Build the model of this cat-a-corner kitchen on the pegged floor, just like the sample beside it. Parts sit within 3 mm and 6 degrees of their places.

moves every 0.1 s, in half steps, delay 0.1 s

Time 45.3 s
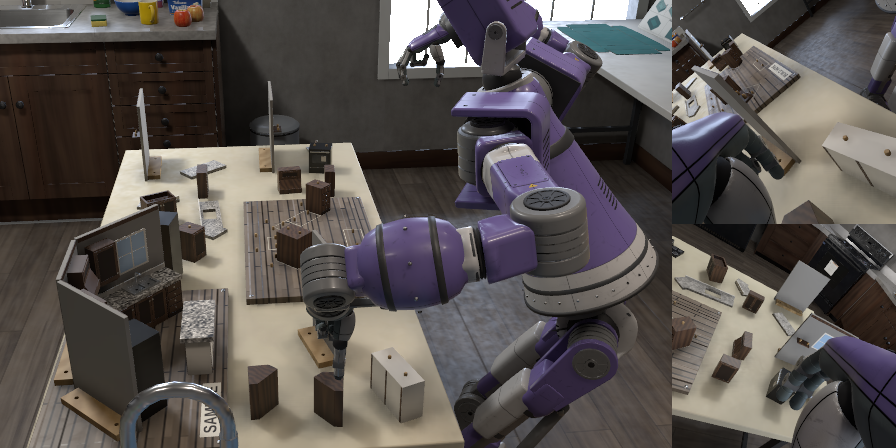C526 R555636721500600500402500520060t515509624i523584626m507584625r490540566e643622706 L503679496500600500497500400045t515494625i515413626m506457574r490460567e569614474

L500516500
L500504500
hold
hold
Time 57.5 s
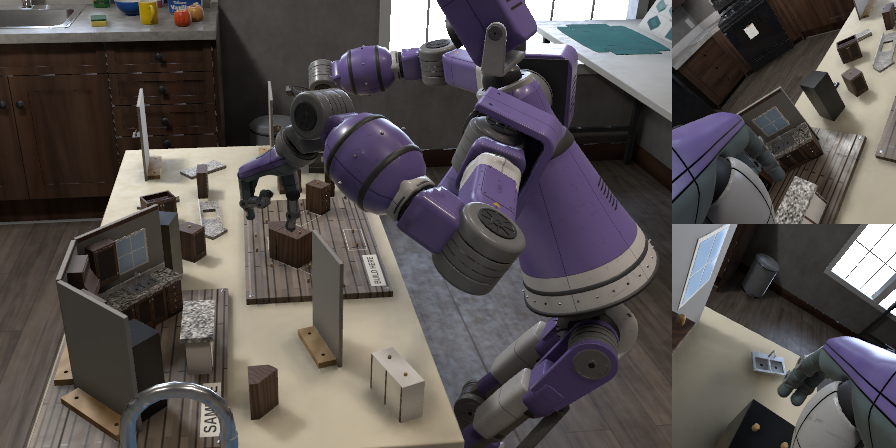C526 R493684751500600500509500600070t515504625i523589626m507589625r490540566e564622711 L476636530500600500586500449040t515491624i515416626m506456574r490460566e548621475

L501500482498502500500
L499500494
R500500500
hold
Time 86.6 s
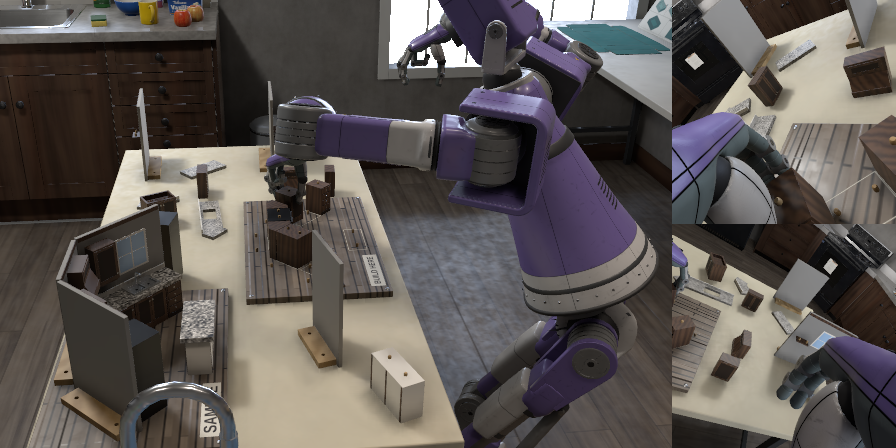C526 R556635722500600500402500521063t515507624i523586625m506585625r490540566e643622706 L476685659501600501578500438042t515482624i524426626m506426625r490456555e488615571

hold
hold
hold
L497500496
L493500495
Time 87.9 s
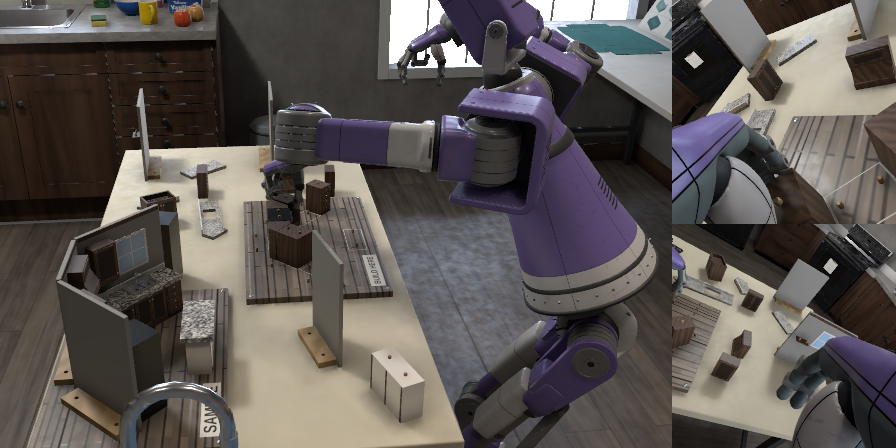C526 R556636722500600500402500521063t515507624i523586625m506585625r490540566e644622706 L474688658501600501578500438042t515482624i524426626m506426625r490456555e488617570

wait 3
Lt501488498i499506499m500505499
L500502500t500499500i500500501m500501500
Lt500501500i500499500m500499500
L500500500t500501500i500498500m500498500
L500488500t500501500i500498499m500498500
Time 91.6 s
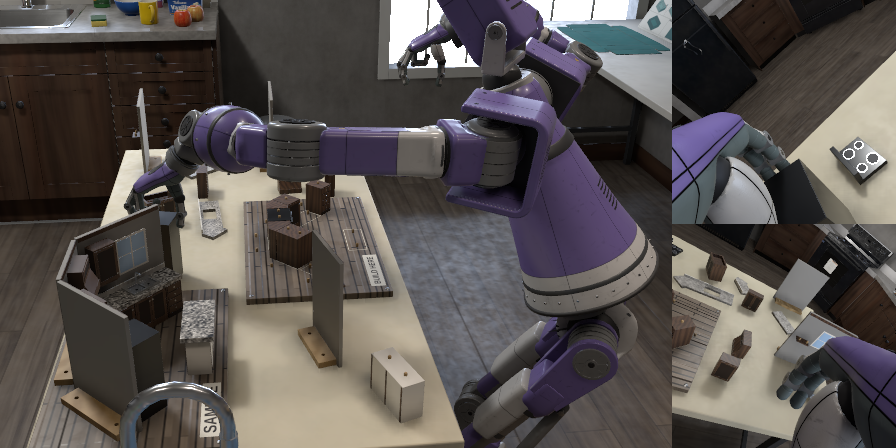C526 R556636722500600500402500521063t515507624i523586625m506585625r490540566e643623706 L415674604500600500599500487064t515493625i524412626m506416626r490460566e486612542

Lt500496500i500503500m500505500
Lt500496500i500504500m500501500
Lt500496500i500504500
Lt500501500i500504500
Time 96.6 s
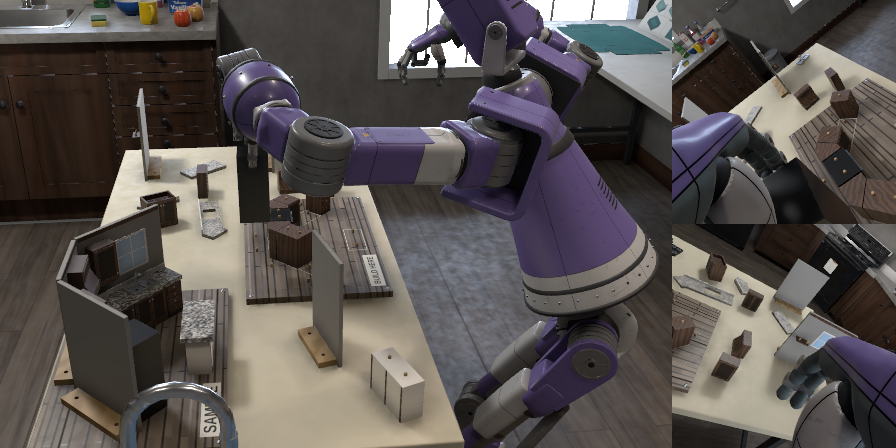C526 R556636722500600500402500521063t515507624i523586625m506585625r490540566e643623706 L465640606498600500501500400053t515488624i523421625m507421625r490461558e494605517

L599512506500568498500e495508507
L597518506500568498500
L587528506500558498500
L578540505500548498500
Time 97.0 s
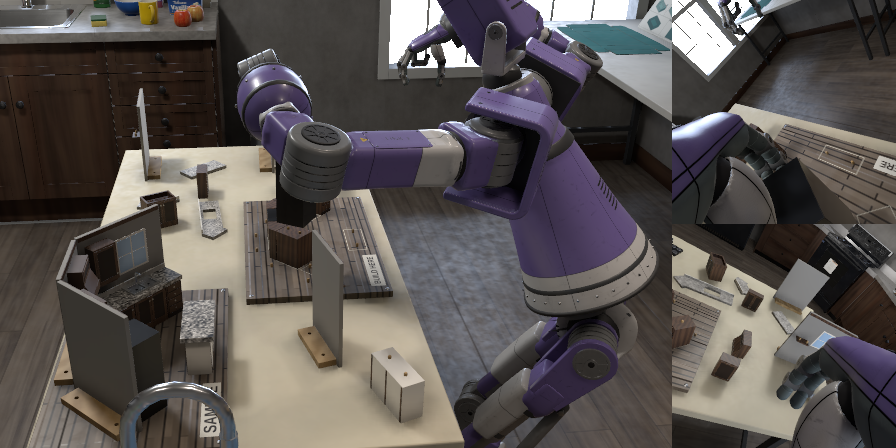C526 R556636722500600500402500521063t515507624i523586625m506585625r490540566e643623706 L485643608498600501453500412053t515488624i523421625m507421625r490461558e494607518

L553554502498530498500
L527564501500512498500e498524500
L510576500e500526500
L502576500500500500500e501528496
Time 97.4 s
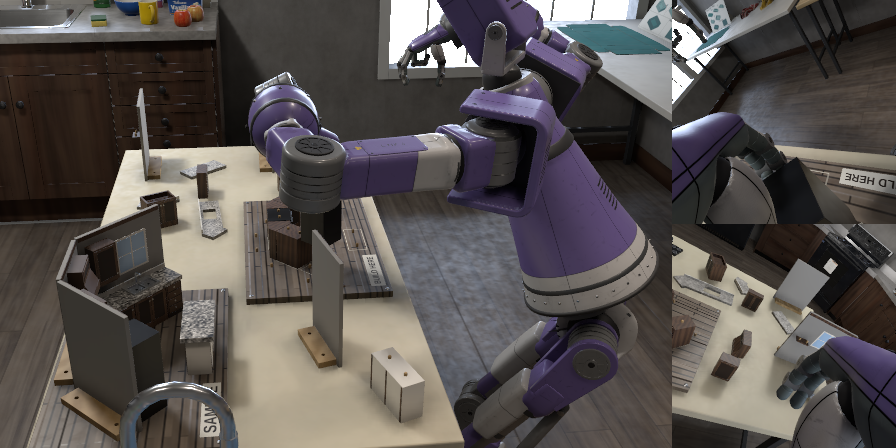C526 R556636722500600500402500521063t515507624i523586625m506585625r490540566e643623706 L495656608499600501437500422053t515488624i523421625m507421625r490461558e492613519

L500562500
L500538500
L500514500
L500504500
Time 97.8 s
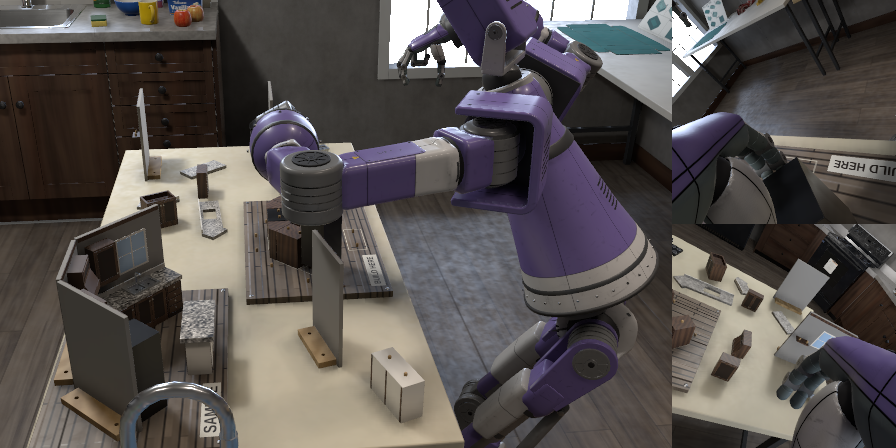C526 R556636722500600500402500521063t515507624i523586625m506585625r490540566e643623706 L495668608499600501437500422053t515488624i523421625m507421625r490461558e493618519

hold
hold
hold
L498500502
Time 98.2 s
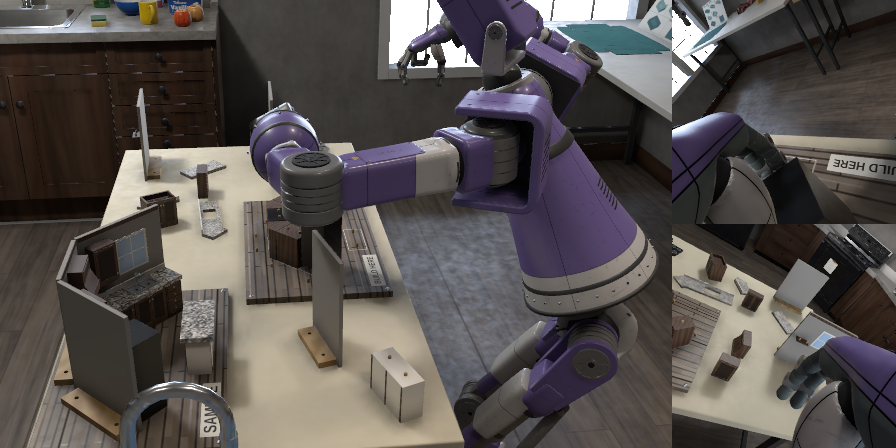C526 R556636722500600500402500521063t515507624i523586625m506585625r490540566e643623706 L495668608499600501437500422053t515488624i523421625m507421625r490461558e493619519

L495504507
L497506505
L500508500
L500510500
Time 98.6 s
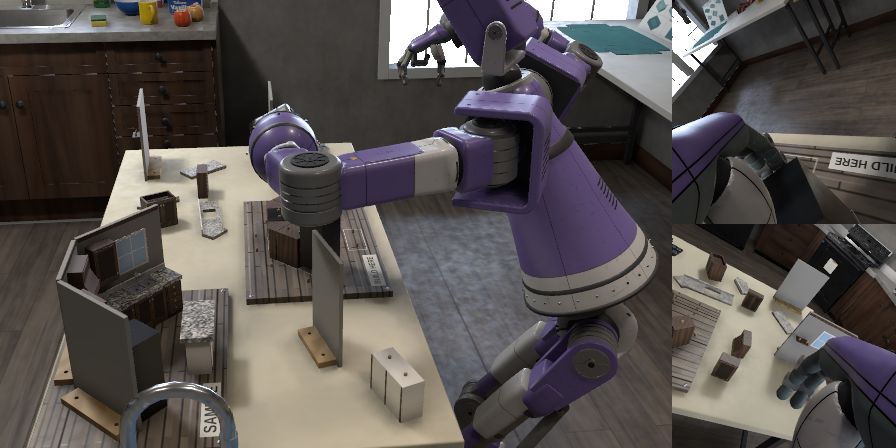C526 R556636722500600500402500521063t515507624i523586625m506585625r490540566e643623706 L495669609499600501437500422053t515488624i523421625m507421625r490461558e492619520

L500510500
L500508500
L500508500
hold
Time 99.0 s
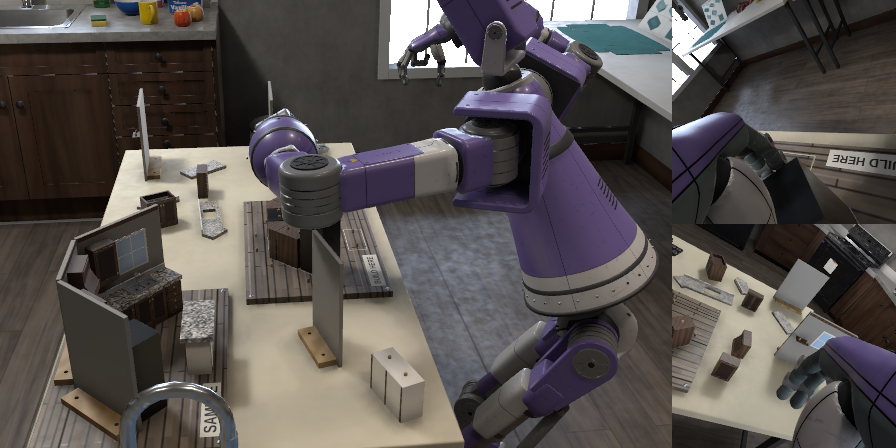C526 R556636722500600500402500521063t515507624i523586625m506585625r490540566e643623706 L495671609499600501437500422053t515488624i523421625m507421625r490461558e492620520

hold
L500502500t501482498i499508499m500508498r500501500
L500500500t500494500i500503500m500503500r500501500
Lt500501500i500499500m500499500r500499500
L500498500t500501500i500499500m500499500r500499500
L500488500t500501500i500498500m500498500
L500476500t500502500i500498500m500498500
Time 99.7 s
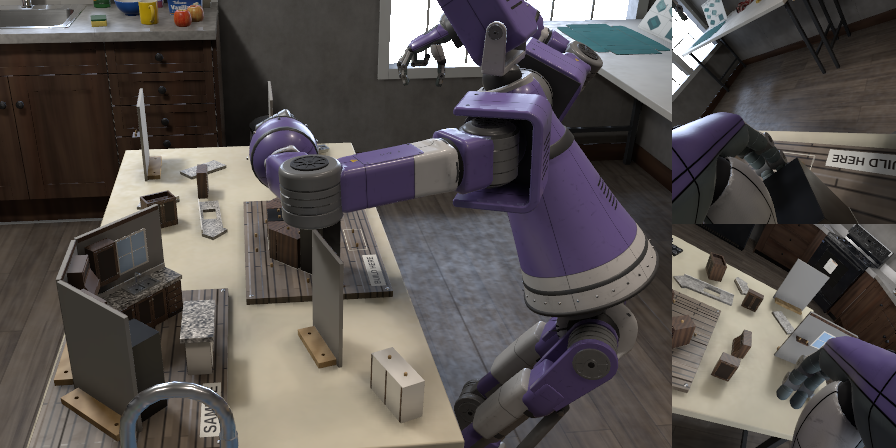C526 R556636722500600500402500521063t515507624i523586625m506585625r490540566e643623706 L495671609499600501437500422057t515491625i524419625m507419625r490461558e492620520

L502458498t500505500i500494500m500494500r500500501
L503440493t500507500i500492500m500492500r500500504e503470493
L509426472500502500500t500504500r500500505
L516422446500506500500r500499505
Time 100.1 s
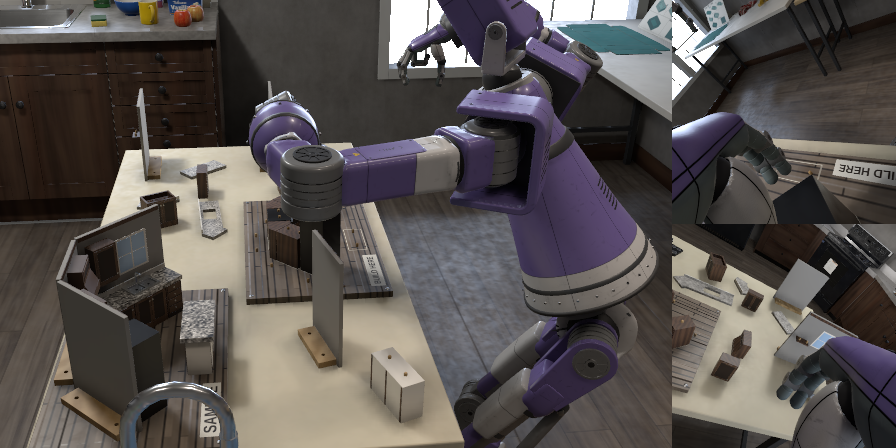C526 R556635722500600500402500521063t515507624i523586625m506585625r490540566e643623706 L495661608498600501437500422069t515496625i524412625m507412625r490461560e493616519

L527436416500510498500r500499504
L533456394498512498500r500499503
L535476385498514498500
L537488383500514498500
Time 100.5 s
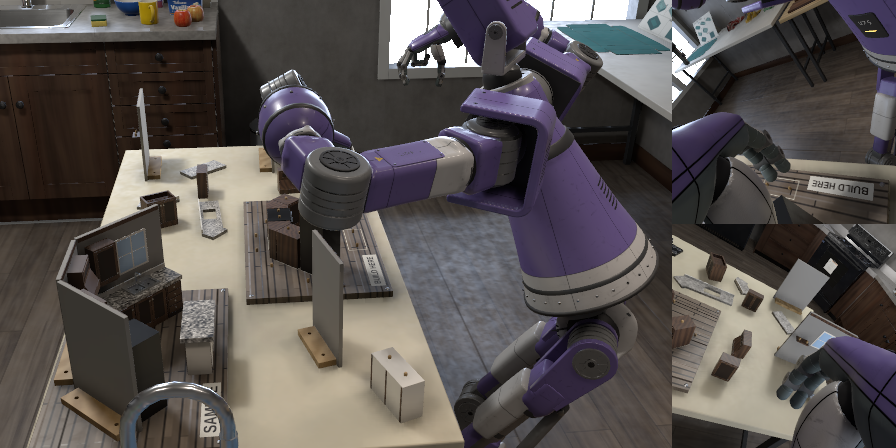C526 R556636722500600500402500521063t515507624i523586625m506585625r490540566e643623706 L501648588499600501432500427071t515497625i524411625m507410625r490460565e501612505

L539496383498514498500
L538500381498514498500
L538500379498514498500
L540500378498512498500
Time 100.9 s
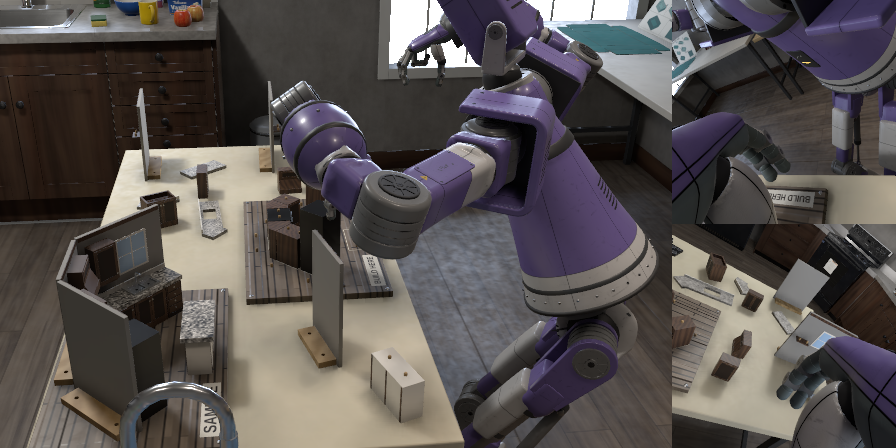C526 R556636722500600500402500521063t515507624i523586625m506585625r490540566e643623706 L509647562499600501424500434071t515497625i524411625m507410625r490460566e519614488

L538502381498512498500e605510451
L536506381498514498500e603514464
L536512381498514498500e605516472
L537524383498514498500e601504483
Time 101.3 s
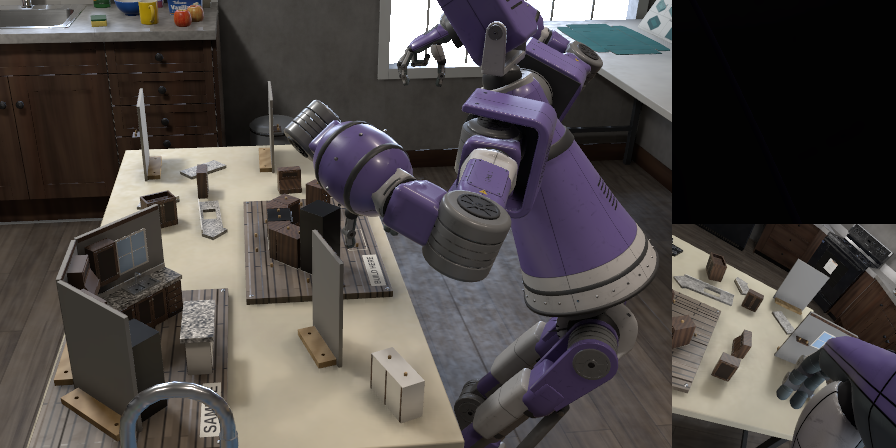C526 R556635722500600500402500521063t515507624i523586625m506585625r490540566e643623706 L517648536499600501419500442071t515497625i524411625m507410625r490460566e543616476

L534544392498514498500e598482489
L530564403498514498500e583458498
L524586422498514498500e556440504
L519604441498512500500e525448505
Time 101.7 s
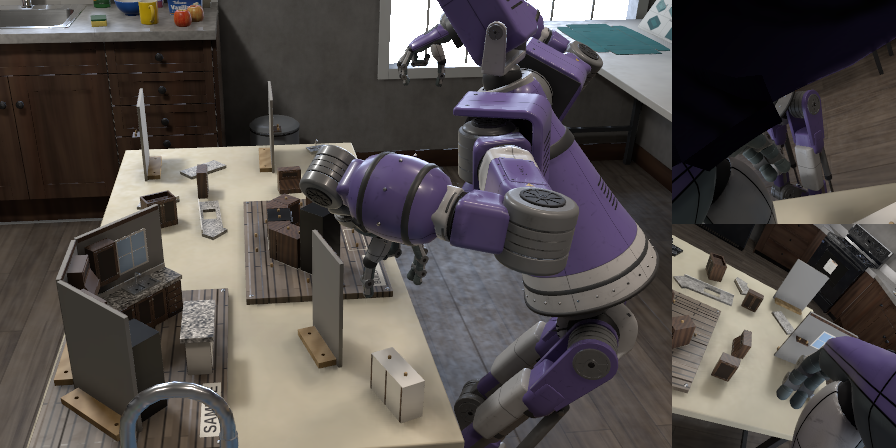C526 R556636722500600500402500521063t515507624i523586625m506585625r490540566e643623706 L524659513500600501413501450071t515497625i524411625m507410625r490460566e564613474

L511604463498510500500e498476502
L506594480
L502570491498502500500
L499540496
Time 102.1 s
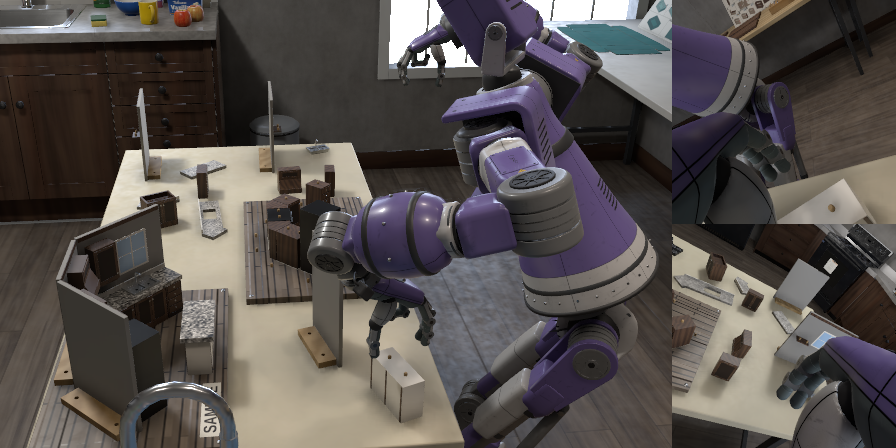C526 R556636722500600500402500521063t515507624i523586625m506585625r490540566e643623706 L527681506501600501410501456071t515497625i524411625m507410625r490460566e565607474

L500518500
hold
hold
hold
L500508500t500496500i500505500m500505500
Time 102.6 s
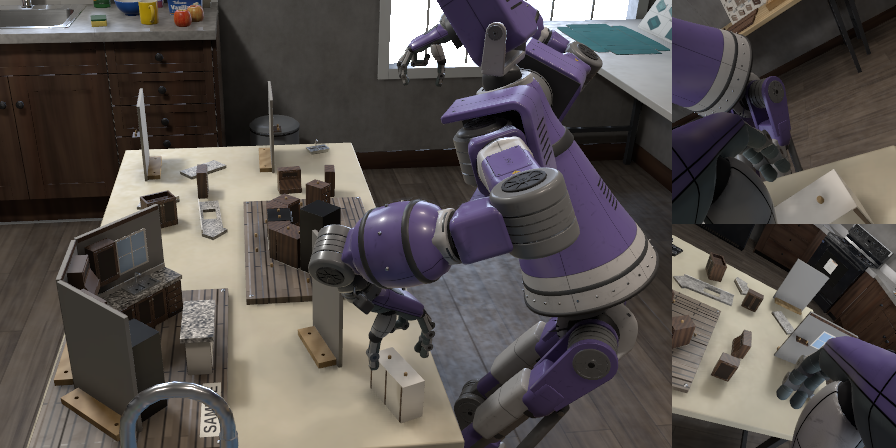C526 R556635722500600500402500521063t515507624i523586625m506585625r490540566e643623706 L526684506500600500410500456071t515497625i524411625m507410625r490460566e564607474

L498518498
L498526498t500496500i500505500m500505500
L500530500t500496500i500505500m500505500
L500528500t499496500
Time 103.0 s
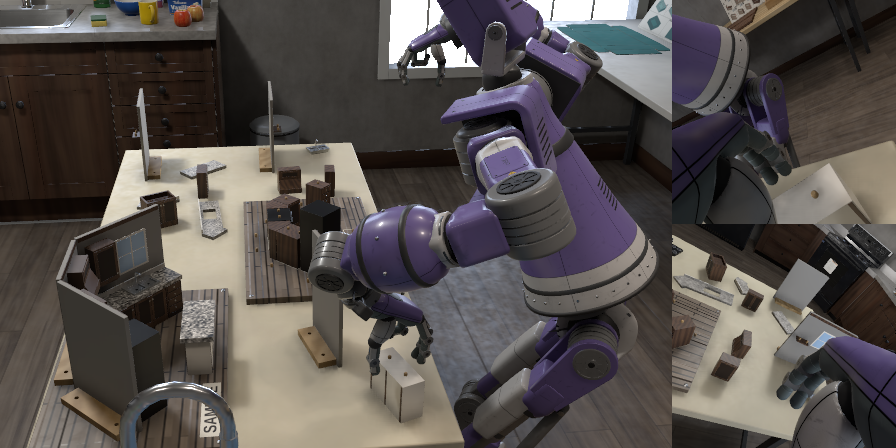C526 R556636722500600500402500521063t515507624i523586625m506585625r490540566e643623706 L526688506500600500410500456063t516493625i524415625m507415625r490460566e562607474

L500520500t499496500
L500510500t500499500
Lt500492500i500504500m500505499r500500499
Lt500499500i500501500m500501500r500500501
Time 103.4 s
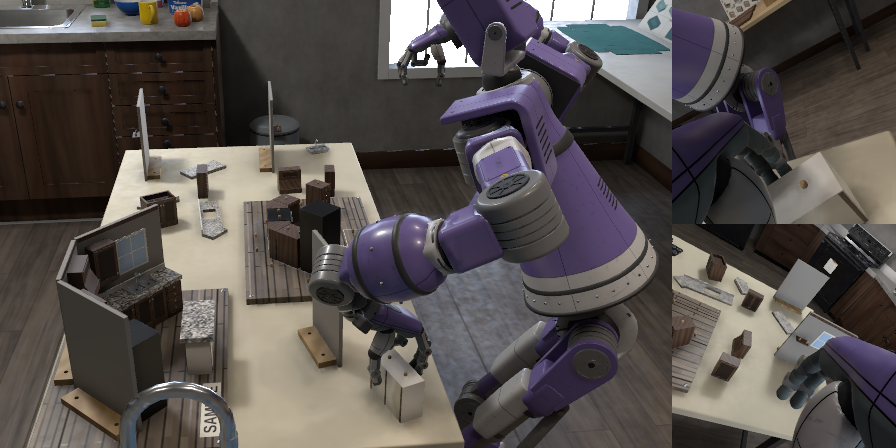C526 R556636722500600500402500521063t515507624i523586625m506585625r490540566e643623706 L526692506500600500410500456056t515489625i524419625m507419625r490460566e560608474

Lt500493500i500503500m500503500r500500499
Lt500499500i500502500m500502500r500500501
Lt500496500i500505500m500505500
Lt500496500i500505500m500505500
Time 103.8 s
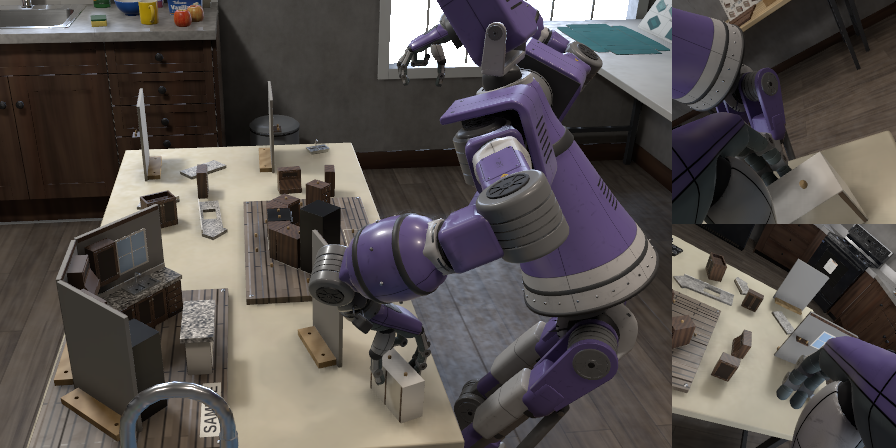C526 R556636722500600500402500521063t515507624i523586625m506585625r490540566e643623706 L526692506500600500410500456046t515484625i524422625m507423625r490460566e560608474

Lt500495500i500505500m500505500
Lt500496500i500505500m500505500
Lt500495500i500505500m500501500
Lt500495499i500502499m500502499r500500499
Lt501487497i499505499m499505498r500500497
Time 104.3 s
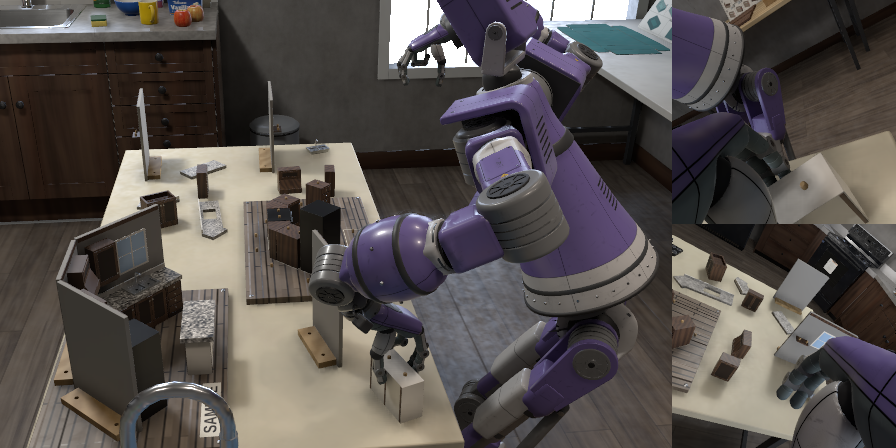C526 R556636722500600500402500521063t515507624i523586625m506585625r490540566e643623706 L526692506500600500410500456038t515480625i524428626m507428626r490460566e560608474

Lt502479495i499508498m499509497
Lt502479495i499510498m499510497r500500497
Lt502479495i499512498m500511497r500500497
Lr500500497
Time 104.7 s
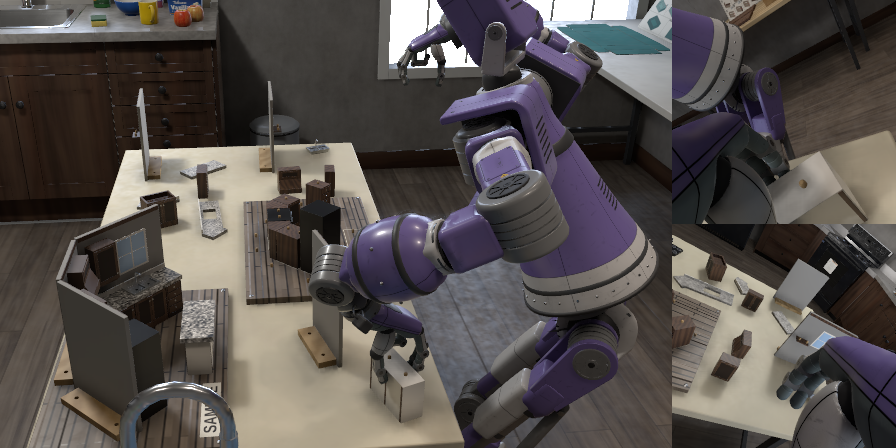C526 R556636722500600500402500521063t515507624i523586625m506585625r490540566e643623706 L526692506500600500410500456035t515478624i524428625m506428625r490460563e560608474

Lm500511497r500500497
Lr500500497
hold
Lt501478494r500499497
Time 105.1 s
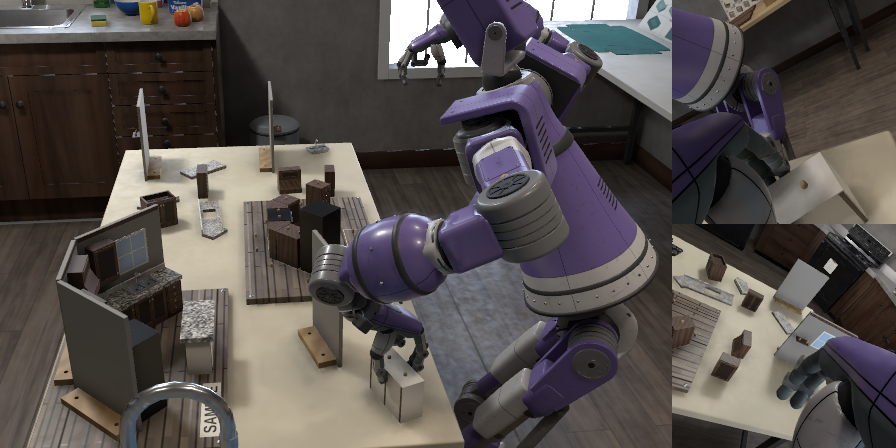C526 R556636722500600500402500521063t515507624i523586625m506585625r490540566e643623706 L526692506500600500410500456035t515478624i524429626m506428625r490460560e560608474

L500494500
L500486500
L500474500r500499499
L500468500e518500499
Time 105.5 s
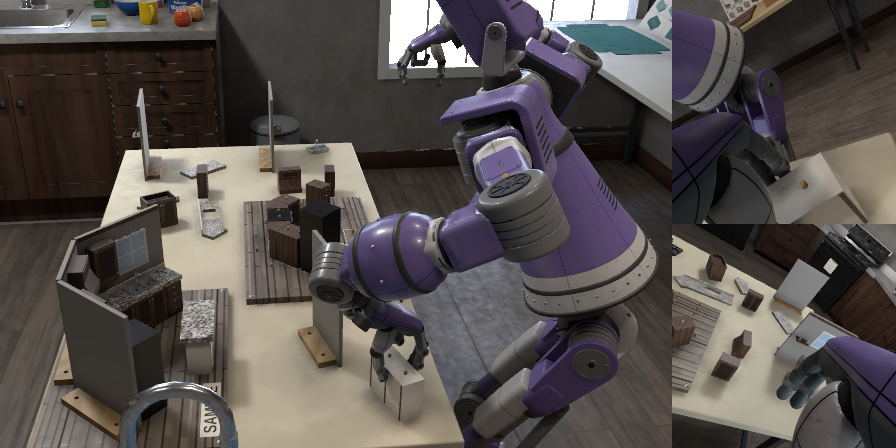C526 R556636722500600500402500521063t515507624i523586625m506585625r490540566e643623706 L526691506500600500410500456035t515478624i524429626m506428625r490459557e560608474

L500470500
L500480500r500498499
L500490500
hold
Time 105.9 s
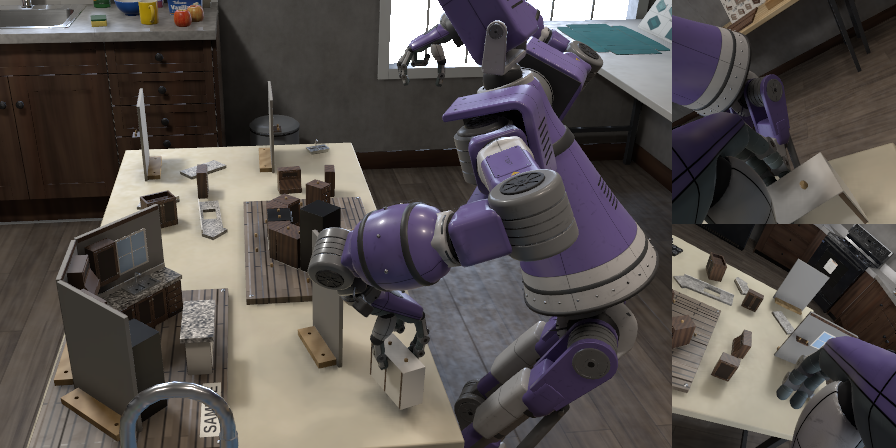C526 R556636722500600500402500521063t515507624i523586625m506585625r490540566e643622706 L526685506500600500410500456035t515478624i524429626m506428625r490458556e563607474

hold
L500484502
L500464508500502500500
L497440527
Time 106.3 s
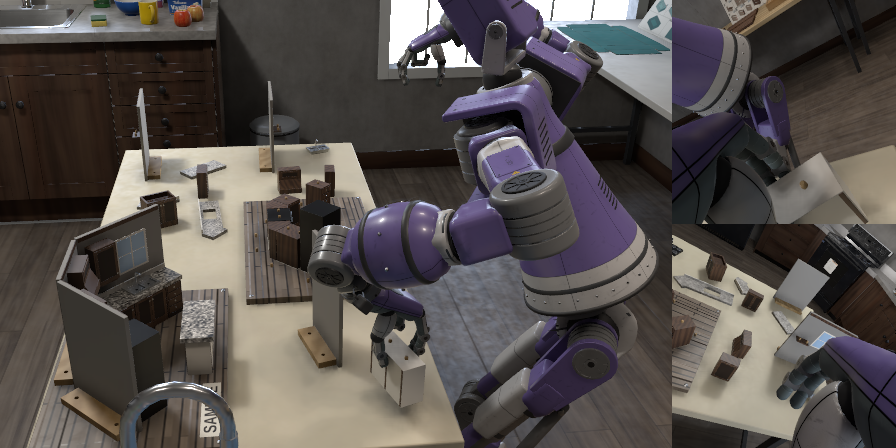C526 R556636722500600500402500521063t515507624i523586625m506585625r490540566e643622706 L526683506500600500410500456035t515478624i524429626m506428625r490456555e564607474

L494426552500504500500
L491432583500506500500
L488450608500508498500e435522498
L486470621502508498500e403534506
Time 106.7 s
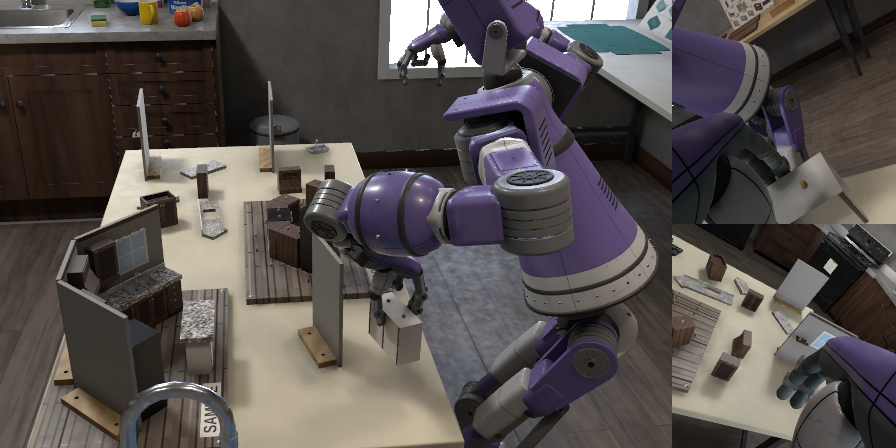C526 R556635722500600500402500521063t515507624i523586625m506585625r490540566e643622706 L525669517500600500409499458035t515478624i524429626m506428625r490456555e561607474

L488484627502508500500
L486494631502508500500
L486500631502510500500
L486502629502510500500
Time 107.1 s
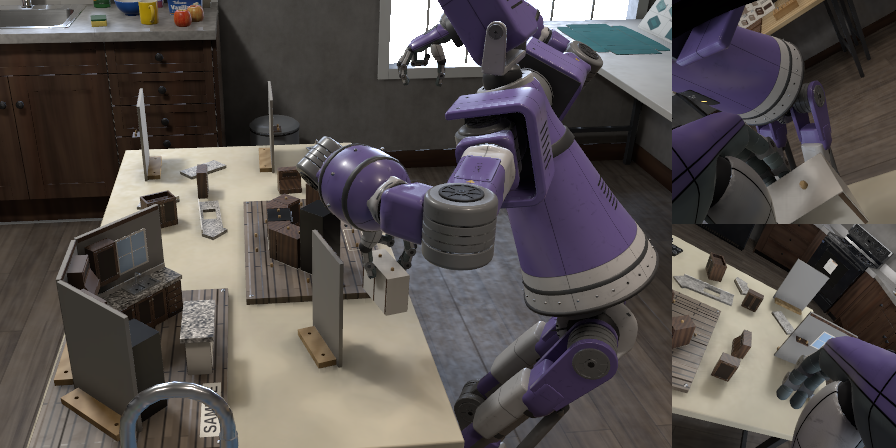C526 R556635722500600500402500521063t515507624i523586625m506585625r490540566e643622706 L523665544500600499406500465035t515478624i524429626m506428625r490456555e537614478

L487500633502508500500
L487500633502508498500
L486500631502508500500e390526619
L486502629502508500500e409516621
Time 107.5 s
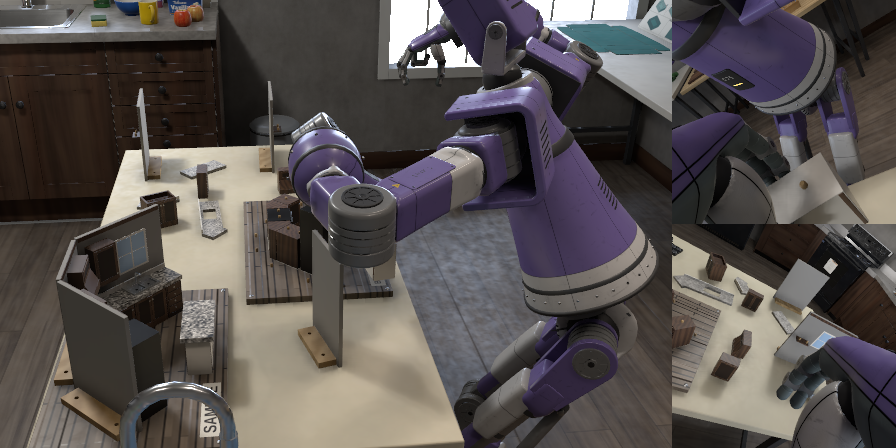C526 R556635722500600500402500521063t515507624i523586625m506585625r490540566e643622706 L520665572501600499404501472035t515478624i524429626m506428625r490456555e507623498

L486502629502508500500e425514630
L486502631502508500500e440512636
L486502629502508500500e456508635
L486506631502508502500e469506636
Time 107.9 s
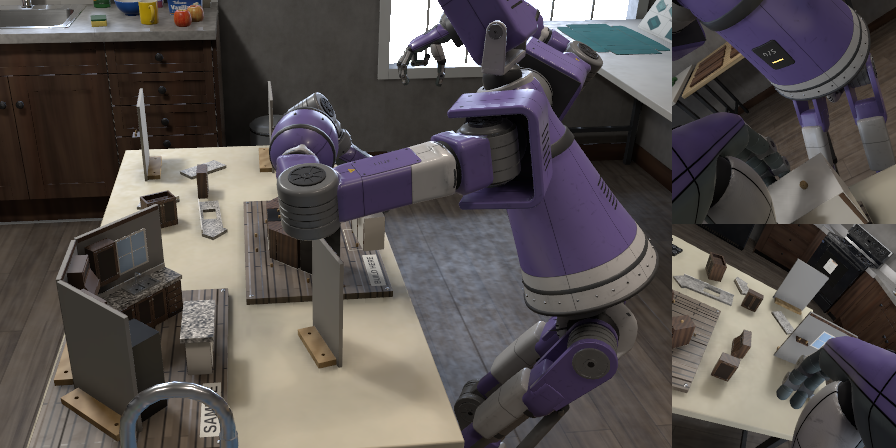C526 R556635722500600500402500521063t515507624i523586625m506585625r490540566e643622706 L518665600502600499402502478035t515478624i524429626m506428625r490456555e490626527

L486514631502510502500e483506636
L488530627502510502500e496510629
L488546616502508502500e508516617
L489568590e515528591
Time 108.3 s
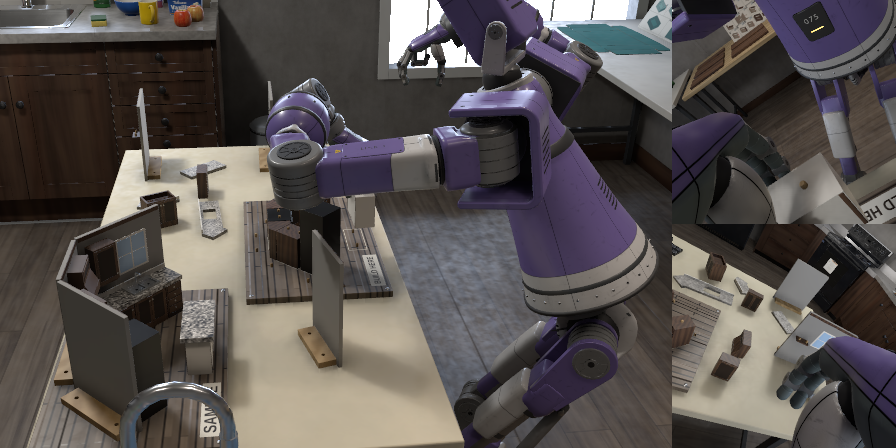C526 R556636722500600500402500521063t515507624i523586625m506585625r490540566e643623706 L515668628502600499401502485035t515478624i524429626m506428625r490456555e486628556

L492578556502502502500e517534556
L495568529
L498544509
L498520500
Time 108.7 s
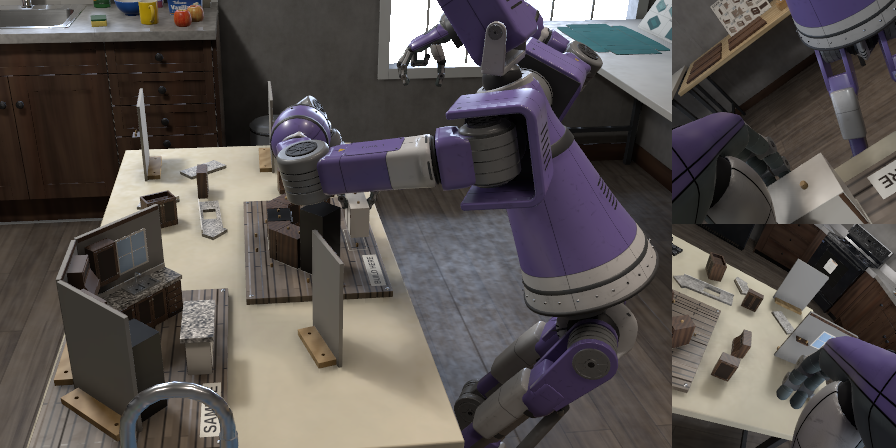C526 R556636722500600500402500521063t515507624i523586625m506585625r490540566e643623706 L514682642502600499401502488035t515478624i524429626m506428625r490456555e490634570

hold
Lt503479495i499511497
hold
hold
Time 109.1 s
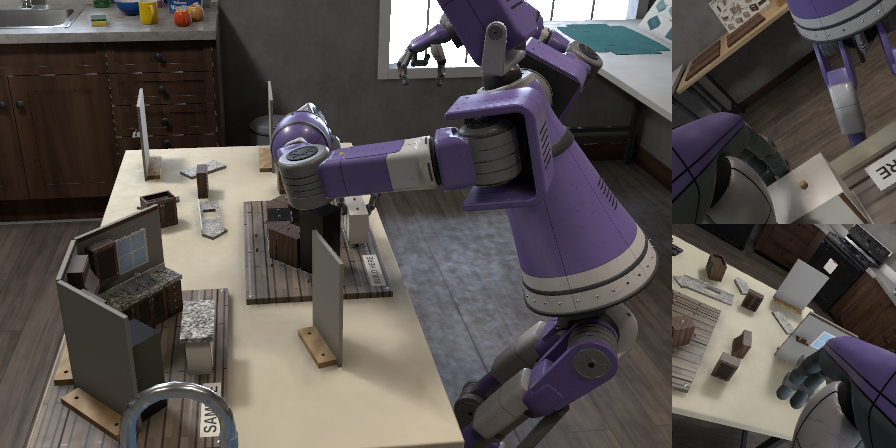C526 R556636722500600500402500521063t515507624i523586625m506585625r490540566e643623706 L514685642502600500401502488035t515478624i524429626m506428625r490456555e490636570

L500502500498500500500
L500504500498502500500
L500508500
L500510500
